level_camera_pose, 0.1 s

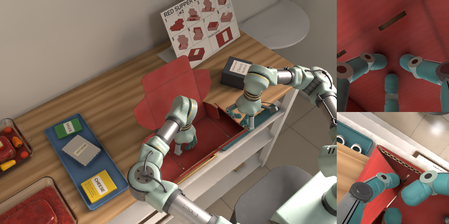R 278 990 737, -6 100 -5, -76 -8 -64, 10, tips 0 1 146, 17 10 109, -16 10 109. L 41 1040 658, 0 100 0, -59 -1 81, 20, tips 0 19 146, 16 -8 146, -15 -11 146. Base. Camera 1058, -1 78 63, 100 1 0
R569747434494600495424492436010t500500500i500500500m500500500 L510760414500600500441499581020t500500500i500500500m500500500 B500500500

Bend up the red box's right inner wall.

R574741436498600499411498455011t500502499i500500501 L510764414500600499441500580032t500501500i505493503m489502504
